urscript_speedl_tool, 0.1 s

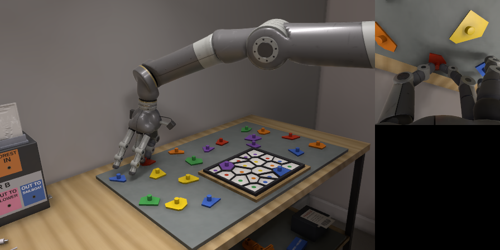R -164 445 1000, -14 99 8, -46 0 -89, 9, tips 0 -18 176, 30 113 166, 0 14 178, -30 116 164. Base. Camera 487, -1 32 95, 100 4 0

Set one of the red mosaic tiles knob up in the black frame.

speedl(in_tool([-0.005, 0.000, -0.021, 0.00, 0.00, 0.00]), a=5)
rq_move(255)
set_thumb([0.000, 0.000, 0.000])
set_index([0.000, -0.022, 0.010])
set_middle([0.000, 0.000, 0.000])
set_ring([0.000, 0.000, 0.000])
set_base([0.000, 0.000, 0.00])
